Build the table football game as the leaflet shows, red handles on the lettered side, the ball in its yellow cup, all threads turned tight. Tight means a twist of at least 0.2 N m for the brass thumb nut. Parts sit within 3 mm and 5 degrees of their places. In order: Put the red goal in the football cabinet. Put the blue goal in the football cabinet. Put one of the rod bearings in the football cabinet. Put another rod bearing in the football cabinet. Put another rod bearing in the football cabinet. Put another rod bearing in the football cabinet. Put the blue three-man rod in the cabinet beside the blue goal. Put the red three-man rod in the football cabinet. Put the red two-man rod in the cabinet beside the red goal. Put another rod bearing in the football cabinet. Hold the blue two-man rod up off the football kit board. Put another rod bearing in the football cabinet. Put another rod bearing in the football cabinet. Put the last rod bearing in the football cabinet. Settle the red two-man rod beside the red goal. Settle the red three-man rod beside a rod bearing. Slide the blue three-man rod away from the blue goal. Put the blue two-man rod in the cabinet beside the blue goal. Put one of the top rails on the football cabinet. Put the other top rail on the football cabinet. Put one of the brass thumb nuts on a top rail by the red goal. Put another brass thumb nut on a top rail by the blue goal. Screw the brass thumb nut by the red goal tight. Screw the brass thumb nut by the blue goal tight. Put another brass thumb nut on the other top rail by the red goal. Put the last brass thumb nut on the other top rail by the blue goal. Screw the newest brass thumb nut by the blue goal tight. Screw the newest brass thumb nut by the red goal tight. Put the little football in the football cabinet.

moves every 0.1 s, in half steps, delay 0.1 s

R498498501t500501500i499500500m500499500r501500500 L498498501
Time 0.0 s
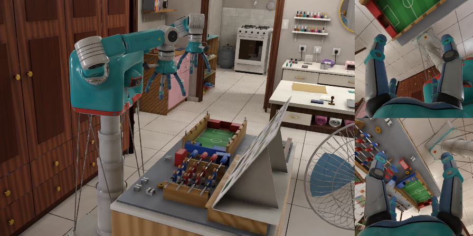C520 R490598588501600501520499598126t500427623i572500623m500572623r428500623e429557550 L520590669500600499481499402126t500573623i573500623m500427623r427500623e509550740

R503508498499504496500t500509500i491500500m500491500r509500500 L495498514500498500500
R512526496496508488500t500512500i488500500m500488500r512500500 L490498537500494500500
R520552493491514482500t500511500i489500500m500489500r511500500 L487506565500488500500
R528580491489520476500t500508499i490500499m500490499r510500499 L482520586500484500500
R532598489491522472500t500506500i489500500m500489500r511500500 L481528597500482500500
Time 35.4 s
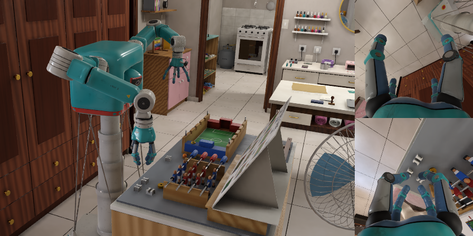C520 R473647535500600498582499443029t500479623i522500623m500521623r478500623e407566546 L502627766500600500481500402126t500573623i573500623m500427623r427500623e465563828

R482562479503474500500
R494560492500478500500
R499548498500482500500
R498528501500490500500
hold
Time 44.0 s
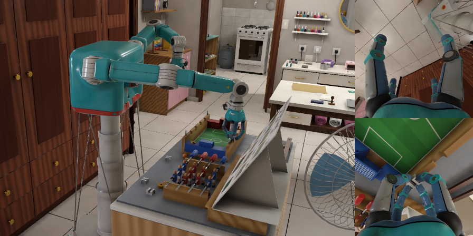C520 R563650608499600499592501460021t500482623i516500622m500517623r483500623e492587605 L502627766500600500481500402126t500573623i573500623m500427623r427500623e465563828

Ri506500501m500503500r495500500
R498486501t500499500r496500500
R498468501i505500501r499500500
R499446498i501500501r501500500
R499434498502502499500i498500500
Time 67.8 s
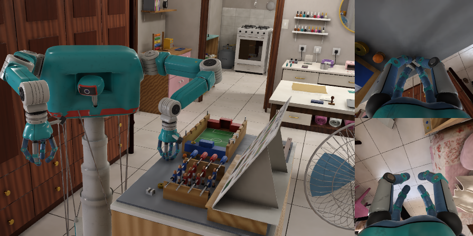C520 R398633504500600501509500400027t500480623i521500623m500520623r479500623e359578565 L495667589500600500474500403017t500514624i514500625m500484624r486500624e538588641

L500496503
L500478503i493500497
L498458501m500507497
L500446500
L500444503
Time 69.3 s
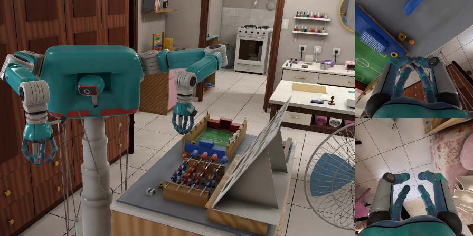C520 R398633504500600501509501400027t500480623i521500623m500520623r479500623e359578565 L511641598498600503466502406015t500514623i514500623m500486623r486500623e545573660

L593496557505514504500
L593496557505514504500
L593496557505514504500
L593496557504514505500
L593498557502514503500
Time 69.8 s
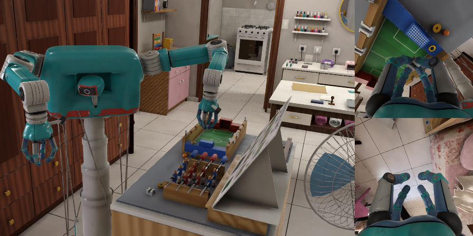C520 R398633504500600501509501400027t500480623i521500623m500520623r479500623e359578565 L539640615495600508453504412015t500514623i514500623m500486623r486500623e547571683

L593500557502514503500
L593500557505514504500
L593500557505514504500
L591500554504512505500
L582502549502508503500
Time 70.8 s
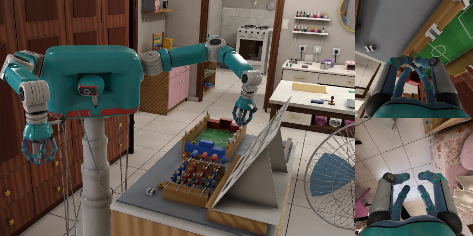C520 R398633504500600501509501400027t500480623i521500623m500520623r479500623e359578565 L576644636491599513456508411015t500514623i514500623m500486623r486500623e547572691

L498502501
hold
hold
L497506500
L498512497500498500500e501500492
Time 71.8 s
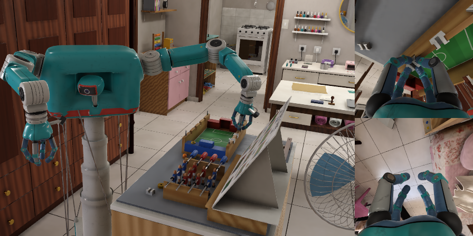C520 R398633504500600501509501400027t500480623i521500623m500520623r479500623e359577565 L575649636491599514462509408015t500514623i514500623m500485623r486500623e547572689

L492500503484500489500
L494502505482500489500
L495504506483500488500
L495504504490500493500i493501497r506501498
hold
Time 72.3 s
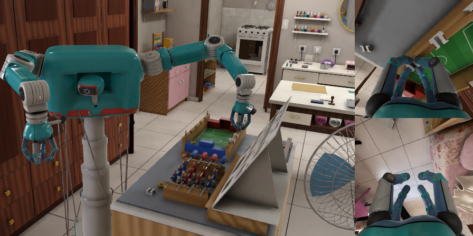C520 R398633504500600501509501400027t500480623i521500623m500520623r479500623e359577565 L575649636500600502463502407015t500513623i514500623m500485623r486500623e546569696

hold
L498500501
L498498501t500496498i495501498m500506498r504501498
Lt500499499i498500499m500502499r501500499
Lt500501500i501500500m500499500r499500500
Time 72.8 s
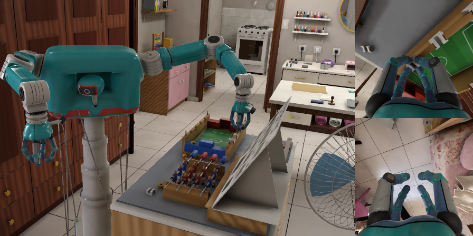C520 R398633504500600501509501400027t500480623i521500623m500520623r479500623e359578565 L575649636501600500463500407015t500514623i514500623m500485624r486500623e545569697

Lt500502500i502500500m500498500r498500500
Lt500503500i503500500m500497500r497500500
Lt500505500i504500500m500496500r495500500
Lt500506500i505500500m500494500r495500500
Lt500506500m500496500
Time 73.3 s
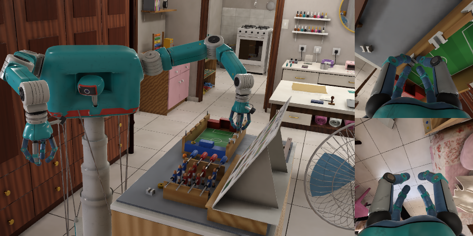C520 R398633504500600501509501400027t500480623i521500623m500520623r479500623e359577565 L574649636501600500463500407022t500517623i518500624m500482623r482500623e545569697

Li502500500
Lt500503500
L500494503t500503500i502500500m500498500r498500500
L500478503
L505464504t500499500m500499500
L526472511499492498500
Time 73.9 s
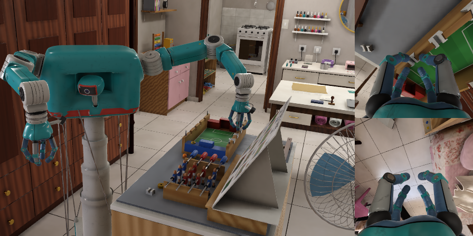C520 R398633504500600501509501400027t500480623i521500623m500520623r479500623e359577565 L574648636501600500463501407033t500524623i521500624m500478623r479500623e545569698

L551490521500484500500m500501500
L570512530500478500500
L584526535500476500500
L586534535500474500500
L584536535498474501500
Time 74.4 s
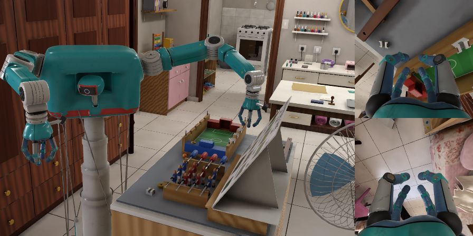C520 R398633504500600500509500400027t500480623i521500623m500520623r479500623e359577565 L589648642500600500477500403030t500522623i522500624m500478623r478500623e546570696

L575536533500476500500
L564534529500476500500
L544528519499472498500
L523520510500468497500
L509516506500466497500
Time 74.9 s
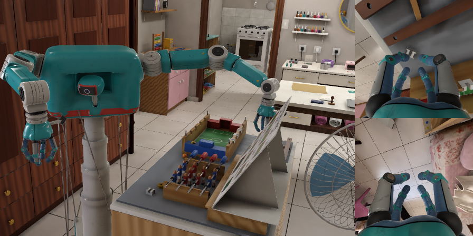C520 R398633504500600501509500400027t500480623i521500623m500520623r479500623e359577565 L607658649499600500501500400030t500522623i522500624m500479623r478500623e549581686

L504514502500466500500
L501514502500466500500
L501512502500470500500
L498506501500482500500
hold
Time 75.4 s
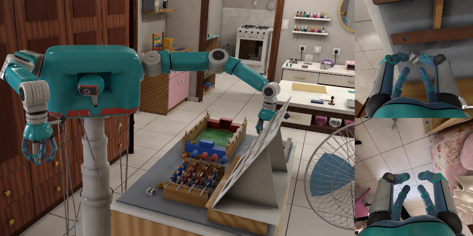C520 R398633504500600501509501400027t500480623i521500623m500520623r479500623e359577565 L609662649499600500533500406030t500522623i522500624m500479623r478500623e550584683

hold
hold
L498508501
L497518502500500497500e502502493
L498522504
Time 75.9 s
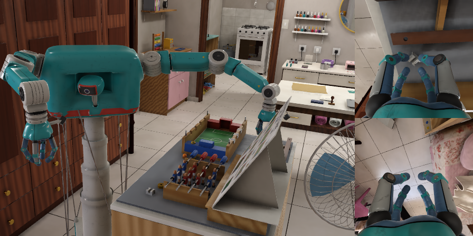C520 R398633504500600501509500400027t500480623i521500623m500520623r479500623e359577565 L608664649500600500534500406030t500522623i522500624m500479623r478500623e550585683

L500518503t500496500i495500500m500505500r505500500
L500510503i494500500
Lt500495500i494500500m500506500r506500500
L498498501t500495500i494500499m500506499r506500499
Lt500495500i494500499m500506499r506500499
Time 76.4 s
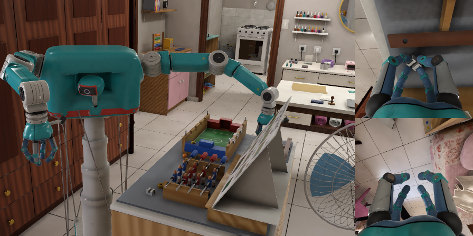C520 R398633504500600501509500400027t500480623i521500623m500520623r479500623e359578565 L608668650501600500534500406021t500517623i517500624m500483623r483500623e550586682

Lt500495500i494500500m500505500r505500500
Lt500499499i498500499m500501499r502500499
Lt500496497i493500496m500506496r507500496
L500496500i492500495m500507496
L498480501500498500500t500496498i493500496
L494460502499492498500m500506498
L481454504496476498500
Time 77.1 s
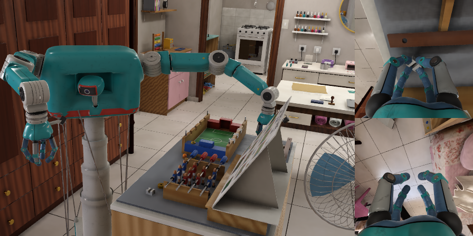C520 R398633504500600501509501400027t500480623i521500623m500520623r479500623e359578565 L608666650500600500535500406015t500514622i514500623m500487622r486500623e550585682

L466456505493460498500
L460460507493450498500
L459462506494448499500
L458464504494448499500
L458466504492446499500
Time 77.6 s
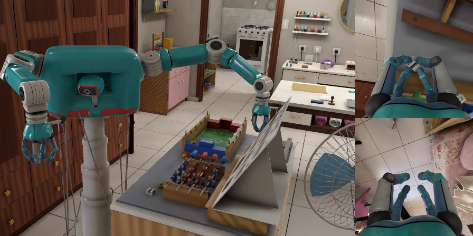C520 R398633504500600501509501400027t500480623i521500623m500520623r479500623e359578565 L600655651503600496565495424015t500514623i514500623m500487623r486500623e547573695

L459468506492446499500
L459468506492448499500
L459470506491448502500
L459472506491446502500
L458474504491448502500
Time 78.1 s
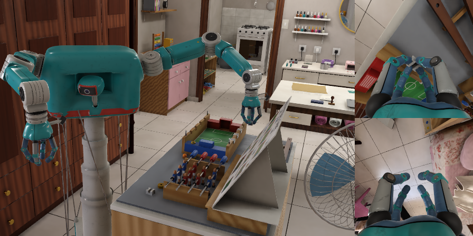C520 R398633504500600501509501400027t500480623i521500623m500520623r479500623e359578565 L589647651507599491593490464015t500514623i514500623m500487623r486500623e542566707

L458476504491458502500
L468488504494492499500
L481502504499528496500
L492510503502544493500
L498512501504542495500
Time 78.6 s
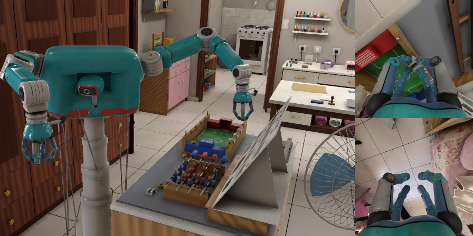C520 R398633504500600501509501400027t500480623i521500623m500520623r479500623e359578565 L580644652510599487597487478015t500514623i514500623m500487623r486500623e537562714

L498506501503526498500
hold
hold
hold
L501506502498500501500
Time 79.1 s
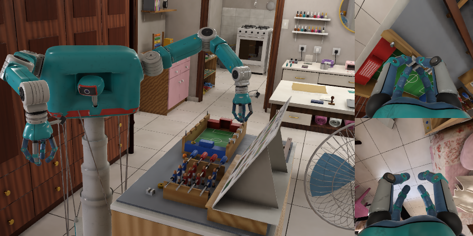C520 R398633504500600501509500400027t500480623i521500623m500520623r479500623e359578565 L580646652510599487592486463015t500514623i514500623m500487623r486500623e538562713

L502512503500500503500
L502512503
L501508502
L501504502
L505500504
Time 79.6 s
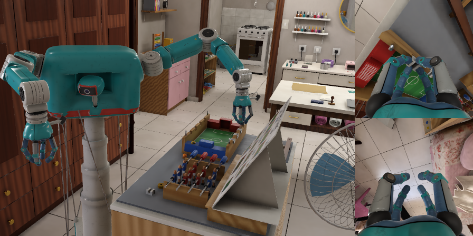C520 R398633504500600501509500400027t500480623i521500623m500520623r479500623e359578565 L581649652509599487592487463015t500514623i514500623m500487623r486500623e538563712

L506498501506498505500
L504500499514498512500
L503504498517500512500
L503504498516500511500
L502504499510500507500
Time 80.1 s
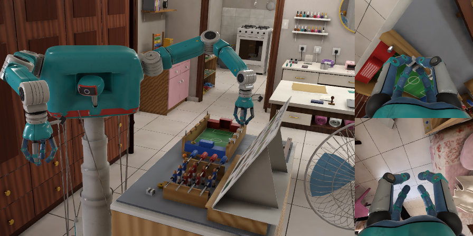C520 R398633504500600501509500400027t500480623i521500623m500520623r479500623e359578565 L582649652501600496593497462014t500514623i514500623m500487623r486500622e541565708

hold
hold
L496496501497500492500
L493490500491498484500i493501497m500506497r505501498
L490488503487498480500
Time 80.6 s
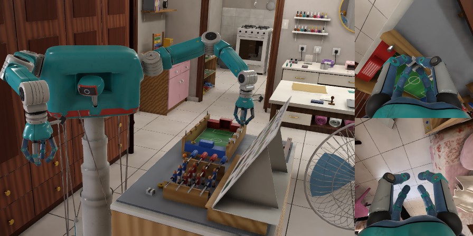C520 R398633504500600501509501400027t500480623i521500623m500520623r479500623e359578565 L581649652502600498593497463014t500514623i514500623m500487623r486500622e542566706

L490490503486500478500
L494494502491500484500
hold
hold
hold
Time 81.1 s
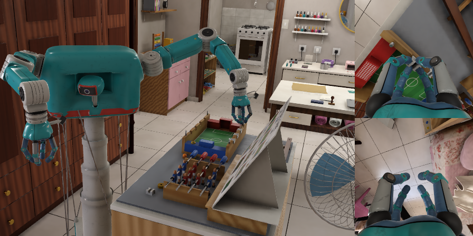C520 R398633504500600501509501400027t500480623i521500623m500520623r479500623e359578565 L580648652515598490592482464014t500514623i514500623m500487623r486500623e538562712

L500502503496502505500
L502506506493504508500
L505504506495502506500
L505498504500500503500
L504498499508500507500
